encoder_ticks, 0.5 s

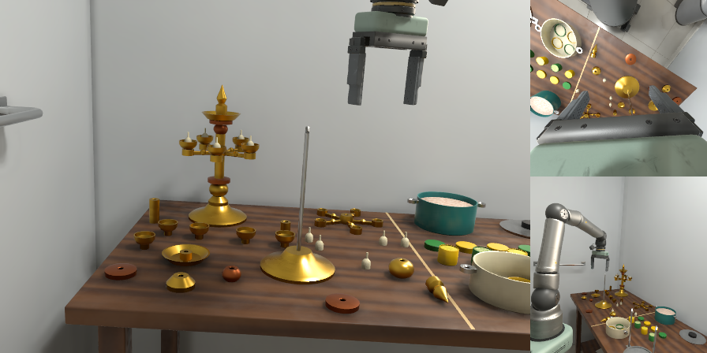R joints -25 6 -26 102 2 73 -2, 466 5 332, 0 0 -100, 0 100 0, 110. Torso joints 480. Base. Camera -85 583 376, 81 -54 -23, -54 -84 5
1763,2111,1750,3211,2076,2877,2028,110,480,0,0,2048

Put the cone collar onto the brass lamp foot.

1764,2111,1750,3212,2077,2876,2026,110,480,17,25,2157
